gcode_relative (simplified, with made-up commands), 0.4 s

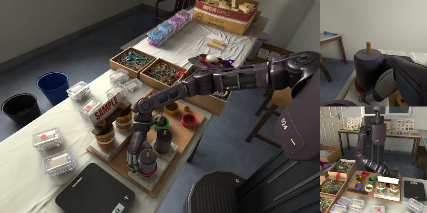R 520 35 75, -47 45 -76, 62 78 8, 67, tips 16 2 105, 18 84 106, 4 77 105, -11 85 102, -23 83 88. Base. Camera 497 326 693, -1 -68 -73, -99 -7 8

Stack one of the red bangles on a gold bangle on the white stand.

G91 G1 X0.1 Y0.1 Z-1.1 A0.0 B0.0 C0.0 S69.6
M100 (thumb) 1.6 -12.5 -0.3
M100 (index) 0.0 1.5 0.3
M100 (middle) -0.2 13.5 1.1
M100 (ring) 0.0 1.2 0.0
